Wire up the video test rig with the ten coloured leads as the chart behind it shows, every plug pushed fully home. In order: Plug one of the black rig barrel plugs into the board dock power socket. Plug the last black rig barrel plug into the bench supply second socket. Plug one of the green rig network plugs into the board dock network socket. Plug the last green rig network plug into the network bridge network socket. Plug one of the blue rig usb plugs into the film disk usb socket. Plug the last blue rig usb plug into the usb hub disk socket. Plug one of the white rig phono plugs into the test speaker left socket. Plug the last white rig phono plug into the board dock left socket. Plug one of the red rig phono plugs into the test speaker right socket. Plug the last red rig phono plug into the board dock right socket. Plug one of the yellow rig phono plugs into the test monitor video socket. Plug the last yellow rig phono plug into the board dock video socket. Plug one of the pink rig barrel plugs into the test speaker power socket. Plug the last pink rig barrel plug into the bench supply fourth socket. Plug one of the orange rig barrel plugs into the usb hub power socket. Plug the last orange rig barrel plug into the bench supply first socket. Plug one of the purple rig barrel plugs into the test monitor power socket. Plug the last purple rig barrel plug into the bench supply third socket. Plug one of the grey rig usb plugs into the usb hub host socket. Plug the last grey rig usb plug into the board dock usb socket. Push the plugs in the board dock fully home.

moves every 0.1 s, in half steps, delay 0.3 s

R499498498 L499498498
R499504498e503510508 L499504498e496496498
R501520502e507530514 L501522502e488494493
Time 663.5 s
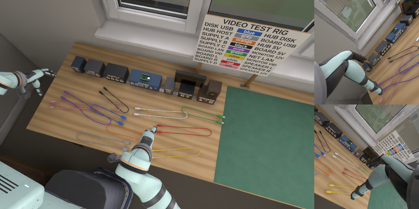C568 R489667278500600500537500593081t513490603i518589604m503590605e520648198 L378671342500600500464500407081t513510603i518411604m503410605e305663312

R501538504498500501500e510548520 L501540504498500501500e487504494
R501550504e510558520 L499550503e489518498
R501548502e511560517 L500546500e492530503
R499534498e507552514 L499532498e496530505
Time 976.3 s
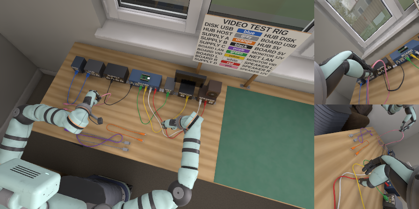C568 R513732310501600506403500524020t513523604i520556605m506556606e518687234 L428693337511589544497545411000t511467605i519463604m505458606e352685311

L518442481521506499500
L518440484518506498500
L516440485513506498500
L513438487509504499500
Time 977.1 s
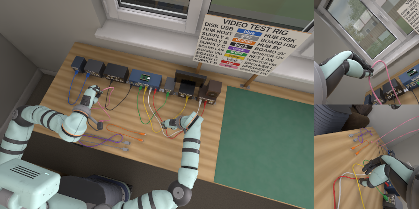C568 R513732310501600506403500524020t513523604i520556605m506556606e518687234 L438667332516577562490564424000t511467605i519463604m505458606e360674306

L507436488501504502500
L508436487502504503500
L507434486504504502500
L507434486503504501500
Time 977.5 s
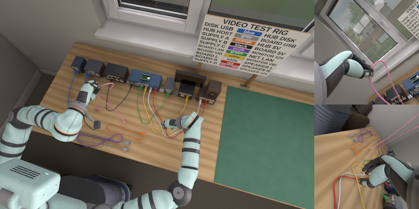C568 R513732310501600506403500524020t513523604i520556605m506556606e518687234 L440653330516577562487564424000t511467605i519463604m505458606e364666301

L508436487501504502500
L507436488501504502500
L508436487502506503500
L508436487
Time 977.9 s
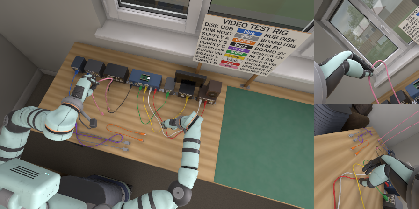C568 R513732310501600506403500524020t513523604i520556605m506556606e518687234 L443639328516577562483564425000t511467605i519463604m505458606e368658295

L506438487503504501500
L505444490503504501500
L503456491
L500474493503502501500
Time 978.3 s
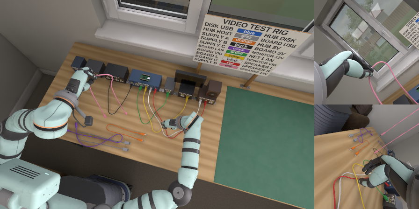C568 R513732310501600506403500524020t513523604i520556605m506556606e518687234 L446625326517577562479564426000t511467605i519463604m505458606e373651285

hold
hold
hold
hold
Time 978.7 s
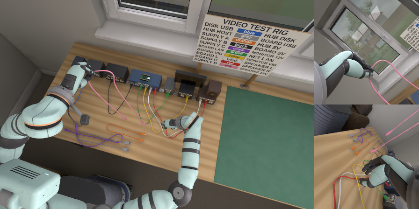C568 R513732310501600506403500524020t513523604i520556605m506556606e518687234 L447620325517576562478564427000t511467605i519463604m505458606e375647280

hold
hold
hold
hold
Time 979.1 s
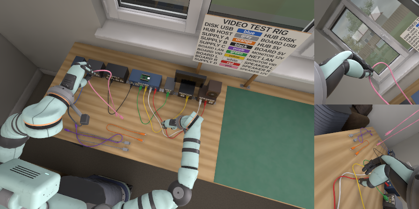C568 R513732310501600506403500524020t513523604i520556605m506556606e518687234 L447620325517576562478565427000t511467605i519463604m505458606e375647280

hold
hold
L493496497
hold
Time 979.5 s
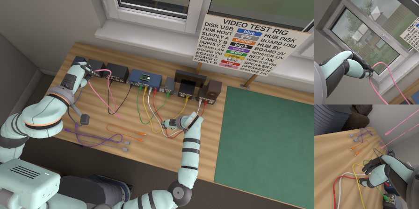C568 R513732310501600506403500524020t513523604i520556605m506556606e518687234 L447620325517576562478565427000t511467605i519463604m505458606e375647280

hold
L496498498
hold
hold
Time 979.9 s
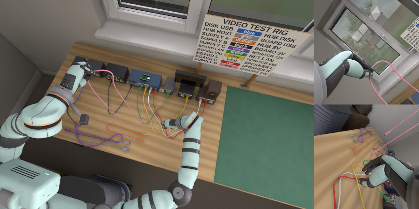C568 R513732310501600506403500524020t513523604i520556605m506556606e518687234 L446620325517576562478565427000t511467605i519463604m505458606e375647280

hold
hold
hold
hold
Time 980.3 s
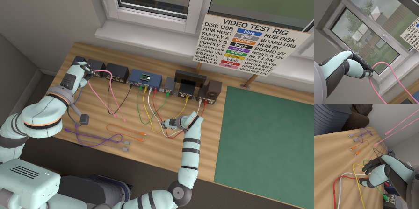C568 R513732310501600506403500524020t513523604i520556605m506556606e518687234 L447620325517576562478565427000t511467605i519463604m505458606e375647280

hold
hold
hold
hold
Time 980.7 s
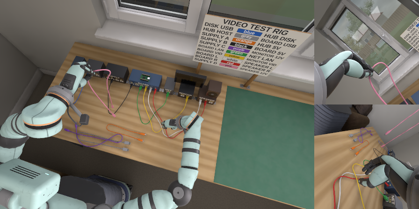C568 R513732310501600506403500524020t513523604i520556605m506556606e518687234 L447620325517576562478565427000t511467605i519463604m505458606e375647280

hold
hold
hold
hold
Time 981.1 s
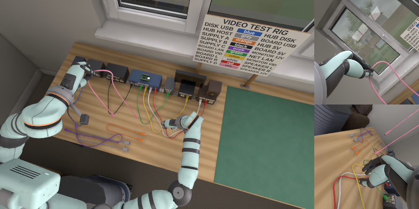C568 R513732310501600506403500524020t513523604i520556605m506556606e518687234 L447620325517576562478565427000t511467605i519463604m505458606e375647280

hold
hold
hold
hold
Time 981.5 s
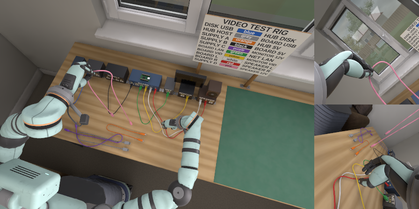C568 R513732310501600506403500524020t513523604i520556605m506556606e518687234 L447620325517576562478565427000t511467605i519463604m505458606e375647280

hold
hold
hold
hold
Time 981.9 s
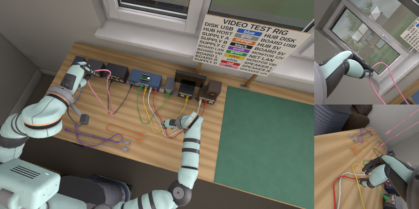C568 R513732310501600506403500524020t513523604i520556605m506556606e518687234 L447620325517576562478565427000t511467605i519463604m505458606e375647280

hold
hold
hold
hold
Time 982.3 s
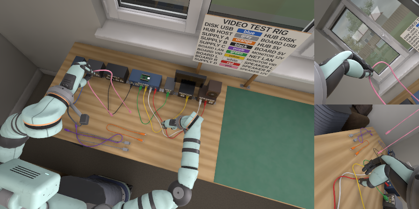C568 R513732310501600506403500524020t513523604i520556605m506556606e518687234 L447620325517576562478565427000t511467605i519463604m505458606e375647280

hold
hold
hold
hold
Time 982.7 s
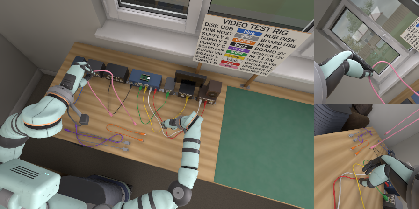C568 R513732310501600506403500524020t513523604i520556605m506556606e518687234 L447620325517576562478565427000t511467605i519463604m505458606e375647280

hold
hold
hold
hold
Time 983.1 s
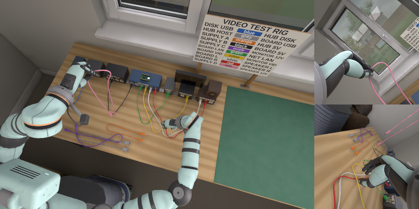C568 R513732310501600506403500524020t513523604i520556605m506556606e518687234 L447620325517576562478565427000t511467605i519463604m505458606e375647280

hold
hold
hold
hold
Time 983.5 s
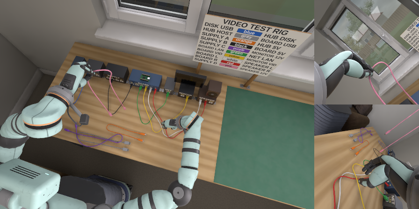C568 R513732310501600506403500524020t513523604i520556605m506556606e518687234 L447620325517576562478565427000t511467605i519463604m505458606e375647280

hold
hold
hold
hold
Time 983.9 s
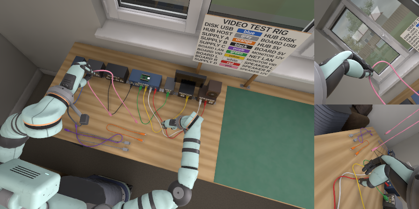C568 R513732310501600506403500524020t513523604i520556605m506556606e518687234 L447620325517576562478565427000t511467605i519463604m505458606e375647280

hold
hold
hold
hold
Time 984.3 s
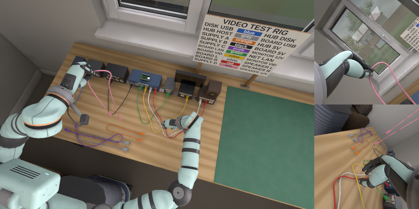C568 R513732310501600506403500524020t513523604i520556605m506556606e518687234 L447620325517576562478565427000t511467605i519463604m505458606e375647280

hold
hold
hold
hold
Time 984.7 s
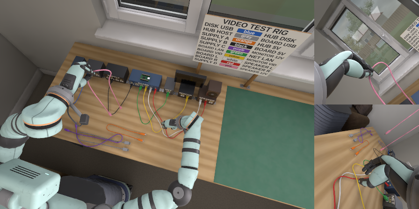C568 R513732310501600506403500524020t513523604i520556605m506556606e518687234 L447620325517576562478565427000t511467605i519463604m505458606e375647280

hold
hold
hold
hold
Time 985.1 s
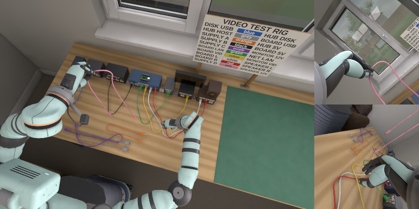C568 R513732310501600506403500524020t513523604i520556605m506556606e518687234 L447620325517576562478565427000t511467605i519463604m505458606e375647280

hold
hold
hold
hold
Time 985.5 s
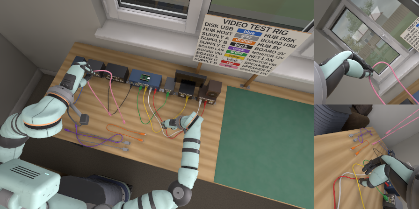C568 R513732310501600506403500524020t513523604i520556605m506556606e518687234 L447620325517576562478565427000t511467605i519463604m505458606e375647280

hold
hold
hold
hold
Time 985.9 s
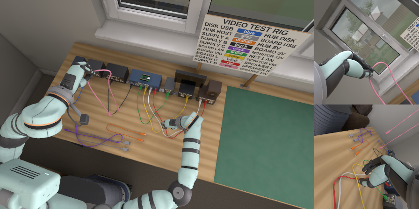C568 R513732310501600506403500524020t513523604i520556605m506556606e518687234 L447620325517576562478565427000t511467605i519463604m505458606e375647280

hold
hold
L475498502
L452498507e461504535
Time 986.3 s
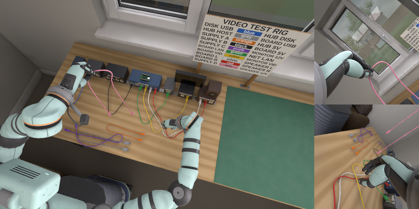C568 R513732310501600506403500524020t513523604i520556605m506556606e518687234 L447620325517576562478565427000t511467605i519463604m505458606e375647280

L435498514
L423498517
L420498516
L422498515
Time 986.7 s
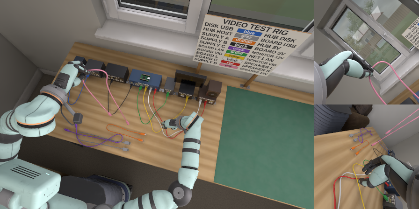C568 R513732310501600506403500524020t513523604i520556605m506556606e518687234 L438620327517576563478565427000t511467605i519463604m505458606e367648287

L422498515
L420498516
L421498518
L421498518
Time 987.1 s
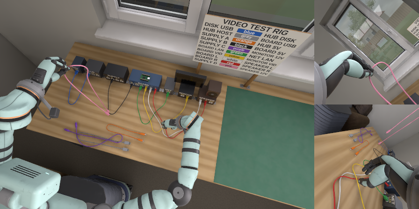C568 R513732310501600506403500524020t513523604i520556605m506556606e518687234 L421620331517576563478565427000t511467605i519463604m505458606e353651296

L420498516
L420498516
L422498515
L423498517
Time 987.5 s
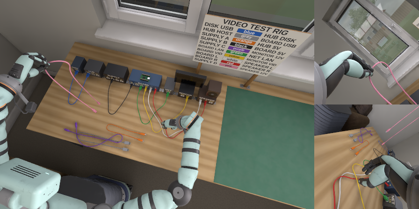C568 R513732310501600506403500524020t513523604i520556605m506556606e518687234 L404620335517576563478565427000t511467605i519463604m505458606e339655301

L421496518
L420498516
L422498515
L423498517
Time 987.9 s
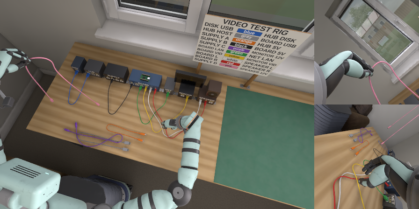C568 R513732310501600506403500524020t513523604i520556605m506556606e518687234 L387620339517576563478565427000t511467605i519463604m505458606e326658303

L423498517
L424500516
L434512512498500501500
L455526508497502502500
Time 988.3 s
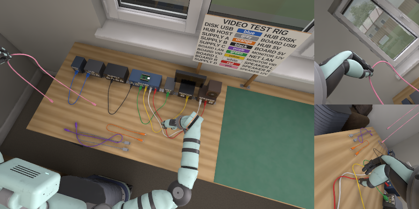C568 R513732310501600506403500524020t513523604i520556605m506556606e518687234 L370621343517576562478565427000t511467605i519463604m505458606e314662302

L496538498495502503500
L536548486493502504500
L553550482493504504500
L555548481493504504500
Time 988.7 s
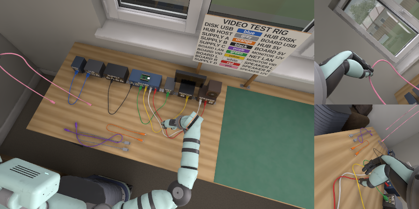C568 R513732310501600506403500524020t513523604i520556605m506556606e518687234 L361627345517578561476563426000t511467605i519463604m505458606e306668302

L555548481493504504500
L555548481493504504500
L553548482492504503500
L553548482492506503500
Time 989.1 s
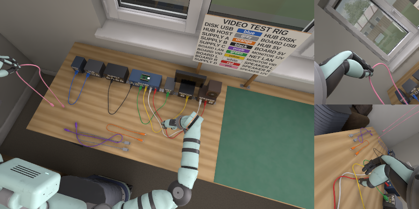C568 R513732310501600506403500524020t513523604i520556605m506556606e518687234 L374639341516581557472559424000t511467605i519463604m505458606e308670304

L553548482493506504500
L555548481493504504500
L553548482495504503500e539518515
L553548482495504503500
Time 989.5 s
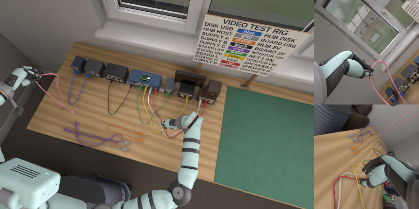C568 R513732310501600506403500524020t513523604i520556605m506556606e518687234 L386651338515584552468554422000t511467605i519463604m505458606e314671306

L553550482492504503500
L553550482493506504500
L553548482495506503500
L553548482494504502500
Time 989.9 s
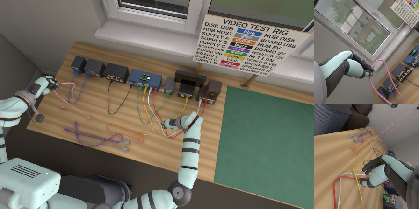C568 R513732310501600506403500524020t513523604i520556605m506556606e518687234 L399662334514587547464549421000t511467605i519463604m505458606e321673309

L553548482493504504500t502487496
L553548482493504504500
L552548481494504502500e549530509
L552548481495504503500
